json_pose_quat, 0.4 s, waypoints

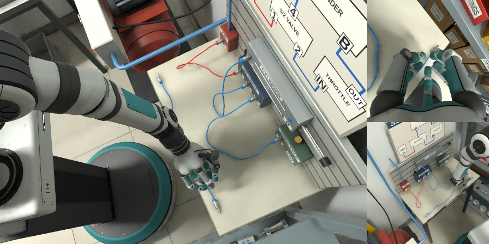R 554 -113 74, 29 -65 -71, -96 -18 -22, 25, tips 0 -20 147, 20 -7 147, 12 16 147, -12 17 147, -20 -6 147. Camera 594 -171 884, -8 31 -95, 96 -23 -16
{"arm": {"position": [0.554, -0.113, 0.074], "rotation": [0.155, 0.686, -0.619, 0.350], "gripper": 0.025, "thumb": [0.000, -0.020, 0.147], "index": [0.020, -0.007, 0.147], "middle": [0.012, 0.016, 0.147], "ring": [-0.012, 0.017, 0.147], "little": [-0.020, -0.006, 0.147]}}

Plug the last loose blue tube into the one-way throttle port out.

{"arm": {"position": [0.544, -0.139, 0.055], "rotation": [0.171, 0.655, -0.656, 0.333], "gripper": 0.026, "middle": [0.013, 0.017, 0.147], "ring": [-0.013, 0.017, 0.147]}}
